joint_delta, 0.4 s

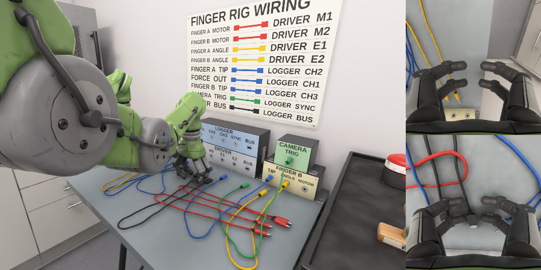R joints -26 17 31 50 137 122 71, 536 22 -1, 0 -2 -100, -5 100 -2, 25, tips 18 -21 130, 18 20 131, -18 20 130, -18 -21 130. L joints 16 -17 66 61 125 141 18, 465 311 60, 0 0 -100, 1 100 0, 21, tips 18 18 131, 18 -19 130, -18 -18 131, -18 18 131. Torso joints 722. Base. Camera 86 -402 370, 73 61 -32, 65 -76 1

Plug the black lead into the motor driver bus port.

R500500496504514494505500t500500500i500500500m500500500r500500500 L500500500500500500500501i500500500m500500500r500500500 B500500500
